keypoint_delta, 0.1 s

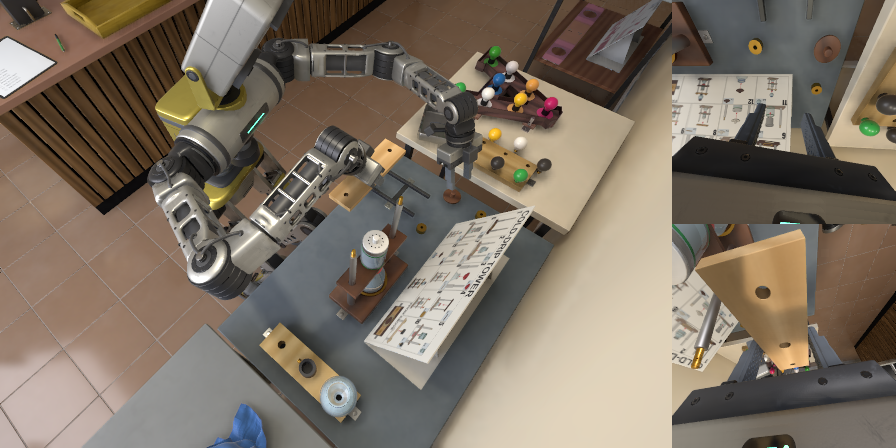R 57 678 515, 32 87 38, -77 0 64, 61. L 314 806 587, 20 94 -28, 82 0 57, 50. Base. Camera 1729, -2 87 49, 100 2 0

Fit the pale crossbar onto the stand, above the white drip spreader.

R497462457493501507508500494 L500500500500500500500500500
